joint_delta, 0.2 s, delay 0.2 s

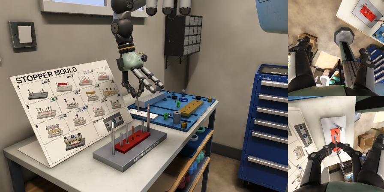R joints 91 26 -110 88 -71 16 -1, 501 -114 182, -23 12 -97, -86 43 26, 3, tips 0 -11 145, 23 101 131, 0 10 147, -23 95 136. L joints 151 50 -125 136 -74 35 -100, 372 241 446, 0 0 -100, 0 -100 0, 126, tips 0 76 145, 23 -74 147, 0 -74 147, -23 -74 147. Torso joints 930. Base. Camera 355 640 418, 15 -94 -31, -99 -15 1

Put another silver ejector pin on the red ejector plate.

R442419493404525509487497t500502499i500500500m500497499r500504497 L500500501501501500501500 B500500500
